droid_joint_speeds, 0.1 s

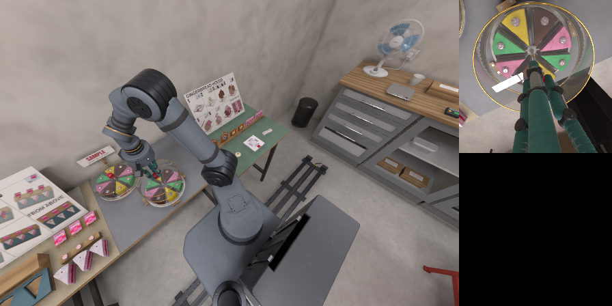R joints 18 -49 24 114 -12 48 4, 494 122 154, 0 1 -100, 25 -97 0, 24. Torso joints 795. Base. Camera -7 117 800, 43 -42 -80, -70 -72 0

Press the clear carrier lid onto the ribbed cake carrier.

[0.02, -0.04, 0.17, 0.10, 0.09, -0.31, 0.11, 0.91, -0.001, 0.000, 0.000, 0.00]
